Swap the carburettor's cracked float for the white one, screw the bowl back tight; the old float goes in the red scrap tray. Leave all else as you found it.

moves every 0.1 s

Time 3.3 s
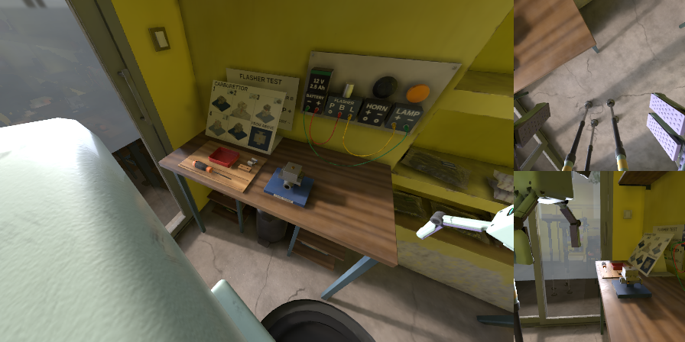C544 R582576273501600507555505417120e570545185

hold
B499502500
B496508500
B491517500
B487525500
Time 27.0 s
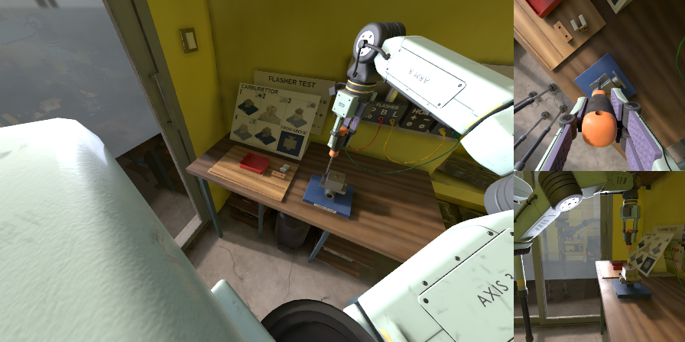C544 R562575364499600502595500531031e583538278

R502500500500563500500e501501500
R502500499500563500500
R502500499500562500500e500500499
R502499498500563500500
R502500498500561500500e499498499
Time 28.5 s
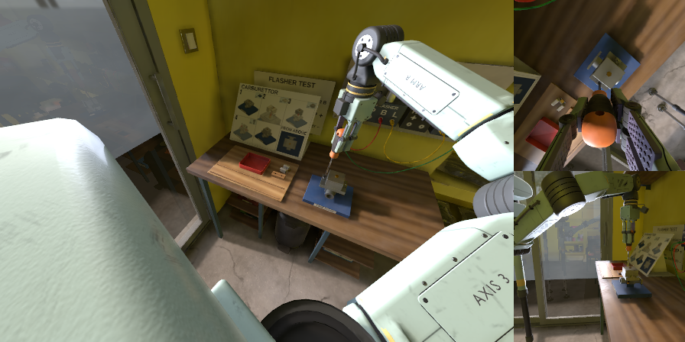C544 R564577363502600501531500405031e585542279

R499504502500438500500
R498504502500436500500
R498504501500436500500
R498504501500436500500e502506501
R498504501500436500500e501503500
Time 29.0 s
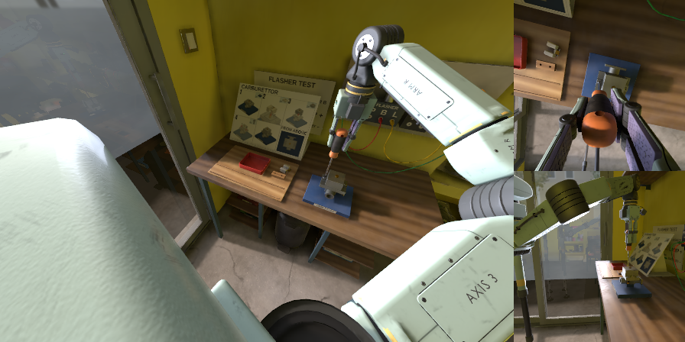C544 R563577364500600502599500486031e586547281

R498504500500437500500e502506500
R498504499500435500500e502506501
R498504499500437500500e500497497
R498504499500436500500e500499499
R498504498500435500500e501501500
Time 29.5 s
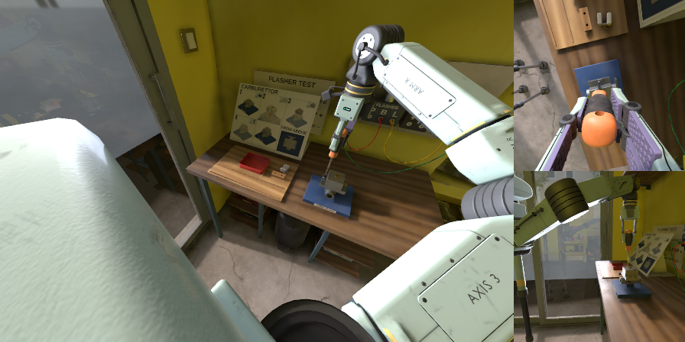C544 R562576363499600502556499583031e586547281

R499504498499437500500e501502499
R500504498499438500500e501503500
R501504498499438500500e500499499
R501504498499437500500e500501501
R502504498499435500500e500500499
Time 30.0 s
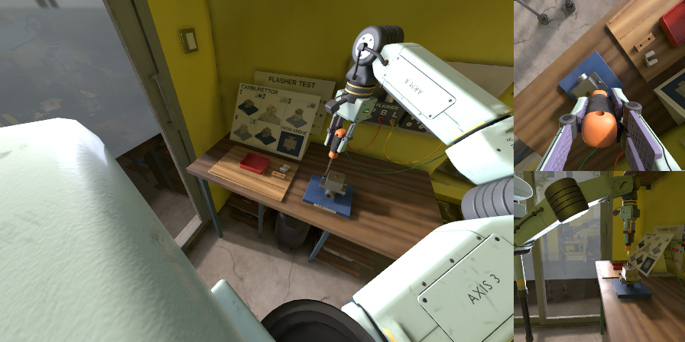C544 R562577362499600500450500587031e586547281

R502504499499436500500e500500499
R503504499499442500500e501503501
R501500500499473500500
R500497500499506500500
R499496500500514500500
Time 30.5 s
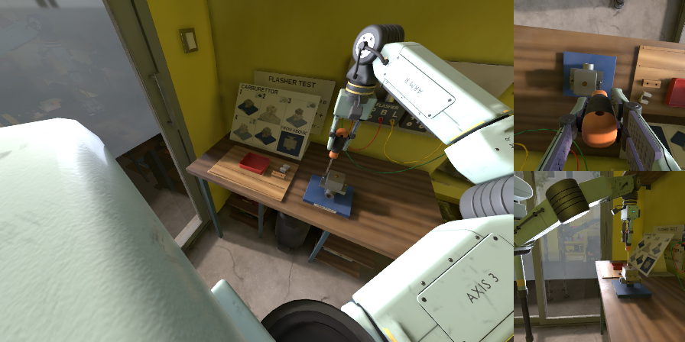C544 R562576362499600498409500541031e586546281

hold
R500499500500501500500
hold
R500500500500504500500
R499499501500525500500
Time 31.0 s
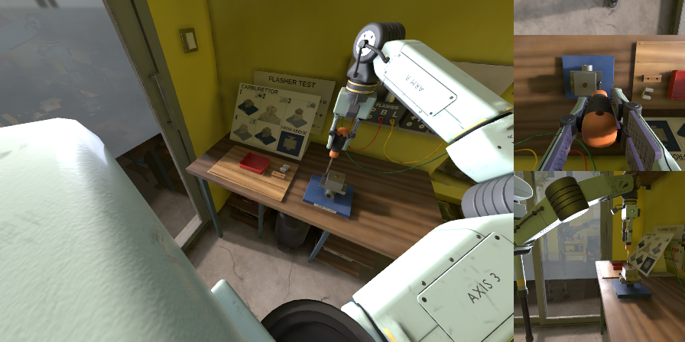C544 R562576362499600498412500548031e586545281

R498499501500548500500
R498499502500560500500
R499500502500561501500
R500500503501561501500
R501500503500561500500e497491495
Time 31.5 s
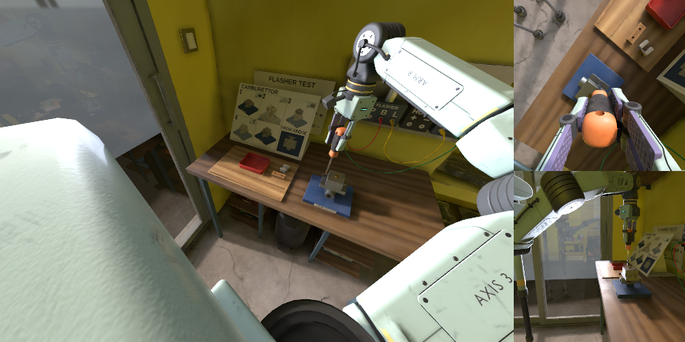C544 R562576363498600500492500600031e584539278

R500499502500562500500e498494497
R500500502500562500500e500499499
R501500502500562500500e500499499
R502500502500562500500e500501500
R502499502500562500500e499499499
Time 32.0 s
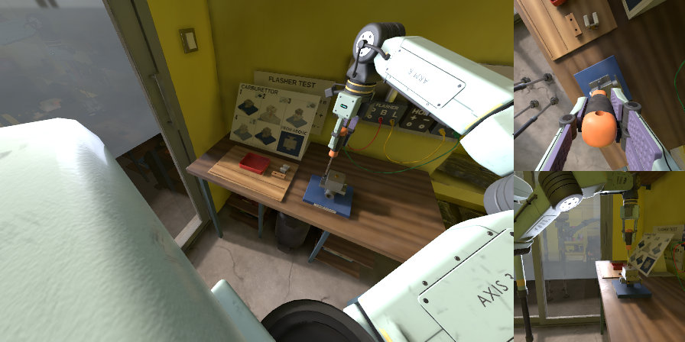C544 R562576364499600502586500550031e583538278

R502499501500562500500e500501500
R503499500500563500500e500499499
R503500499500562500500e501501500
R502500499500561500500e500500499
R502500499500563500500e499498498
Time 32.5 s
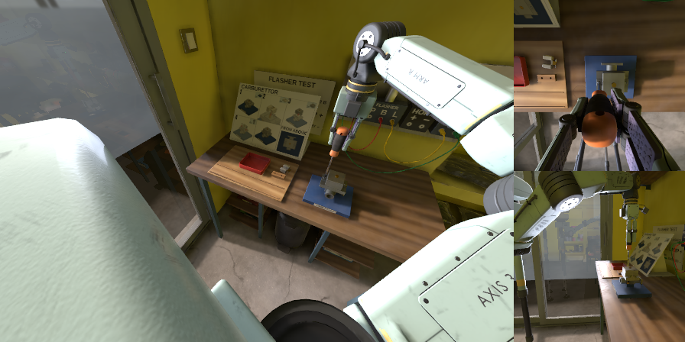C544 R563575364501600502583500444031e583538278

R502500498500561500500e499498499
R501500497500562500500
R500500497500563500500e500500500
R500500498500560500500
R500504498500549501500e502504502
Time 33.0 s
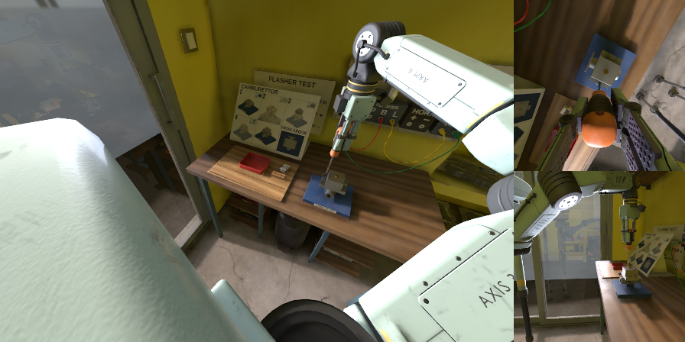C544 R564576363502600500486500401031e582536277

R500507498500532500500e505510502
R500506500500495500500e507516504
R501504502500460500500
R501504503499441500500e504512504
R500504503500437500500e503510503
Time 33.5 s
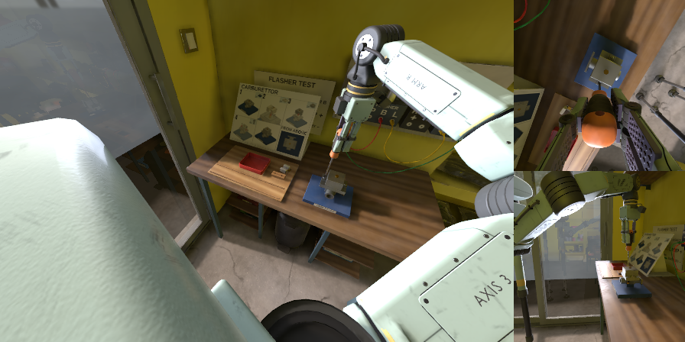C544 R564577363502600500508500400031e585542279

R499504503500437500500
R499504502500438500500
R498504502500437500500
R498504501500437500500e503508502
R498504501500437500500e502503500
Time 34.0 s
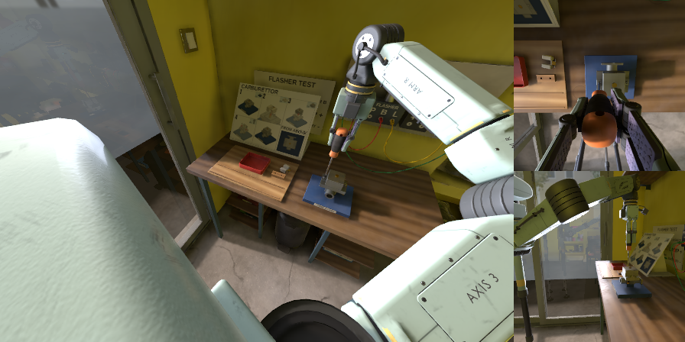C544 R563576364501600502593500463031e586546281

R498504501500436500500e502506501
R498504500500437500500e501503500
R498504500500437500500e501502499
R498504499500436500500e501500498
R498504499500437500500e501501498
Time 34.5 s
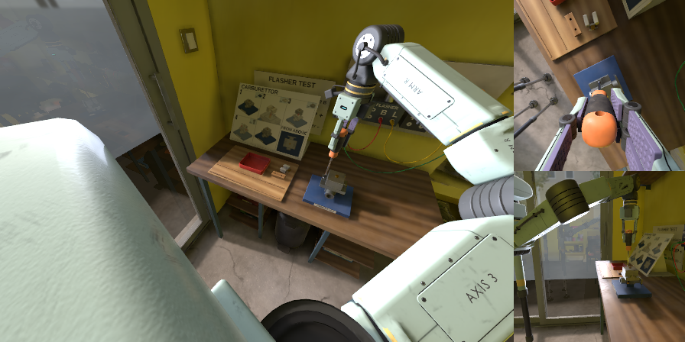C544 R562576364499600502573500568031e586547281

R499504498500436500500e501503501
R499504498500436500500e501501499
R500504498500436500500e501501500
R500504498499437500500e500499499
R501504498499437500500e500500499
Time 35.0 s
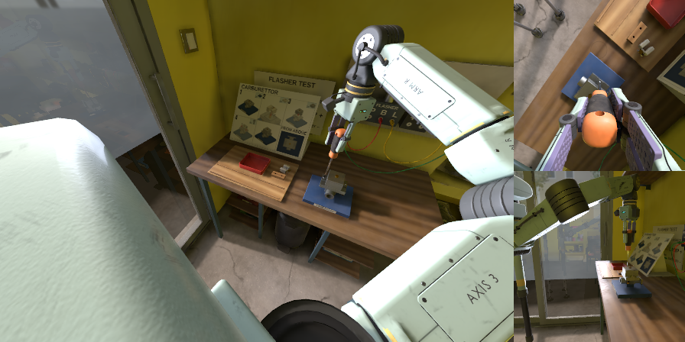C544 R562577362499600500470500595031e586547281

R502504498499437500500e501504501
R502504499499437500500e500500499
R502504499499442500500e500499499
R501500500499474500500
R500497500499510501500
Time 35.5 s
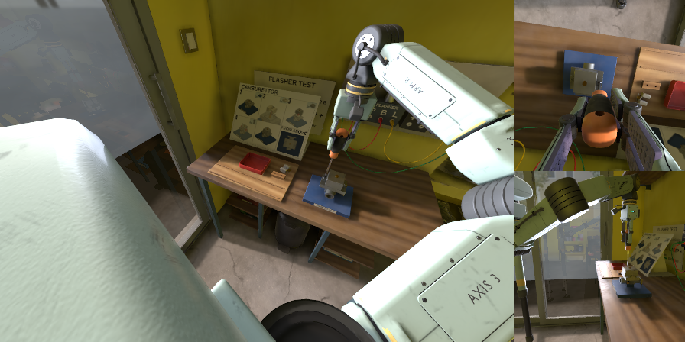C544 R562576362500600499406500534031e586546281

R498496501500539501500
R498497501500554500500
R498498502500560500500e497490496
R499500503500561500500
R500500502500562500500
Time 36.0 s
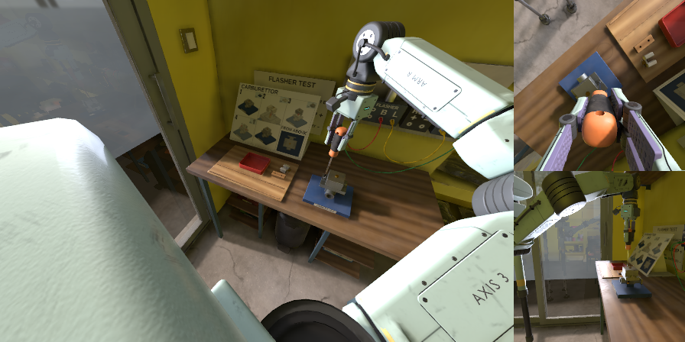C544 R561575362498600499469500595031e584541279

R501499502500563500500
R500499502501563500500e499495497
R501500503501562500500
R501501502500562501500e501503500
R502499502500561501500e500500500
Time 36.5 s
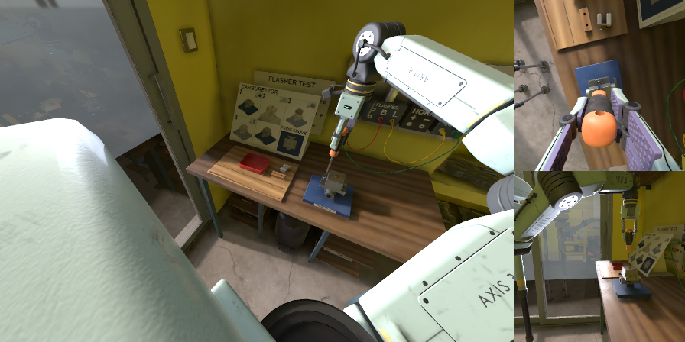C544 R562575364499600502573500569031e583537278

R502500501500562500500e501503501
R502499501500561500500
R502500500500561500500e501502501
R503499499500562500500
R503501499500563500500e501503501
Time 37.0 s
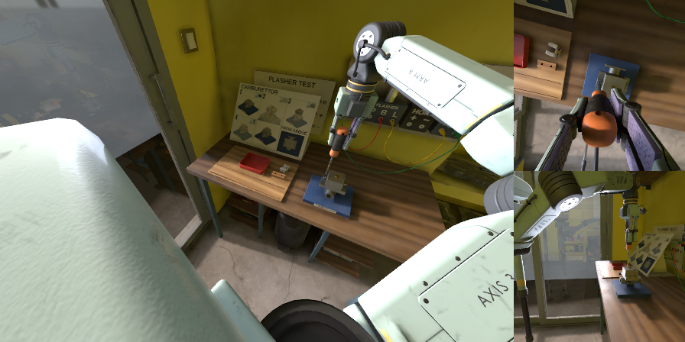C544 R563576364501600502594500465031e583537277

R502500499500563500500
R501500498500561500500e500502501
R501499497500562500500e500499500
R501500498500563501500e502503501
R500500498500558501500e500500501
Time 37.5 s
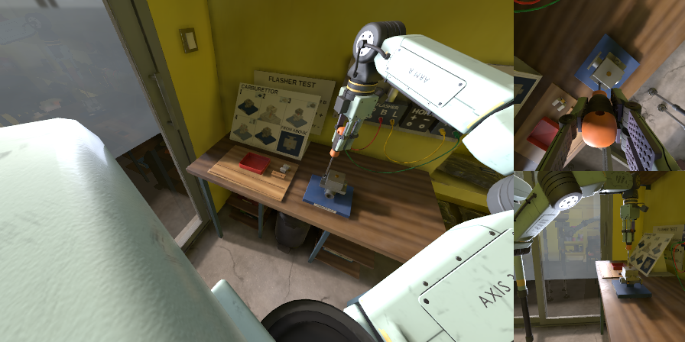C544 R564575363502600501508500400031e583537277

R500500498500537500500
R500499499500515500500
hold
hold
R500505499500512500500
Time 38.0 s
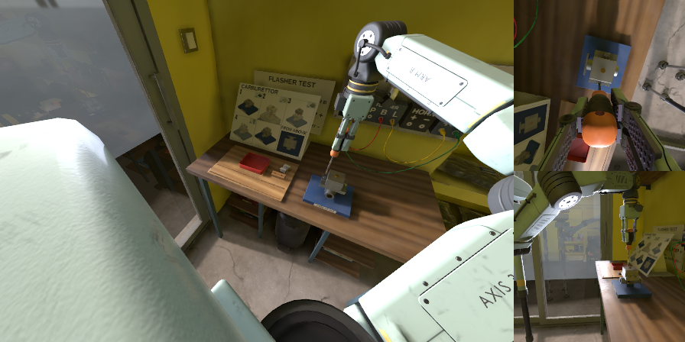C544 R564575362502600500475500403031e583536277

R500508499500519500500
R500506500500494500500
R500504502499460500500
R500504503499441499500
R500504503499436500500
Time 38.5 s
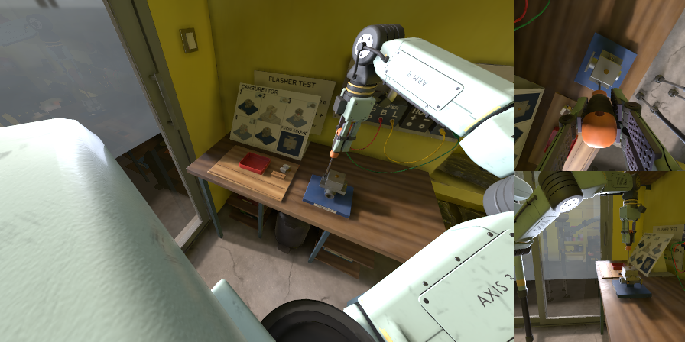C544 R564576363502600501508500400031e584539278

R500504502500438500500
R499504502500437500500e507520506
R499504502500436500500
R498504502500438500500
R498504501500436500500e502506500
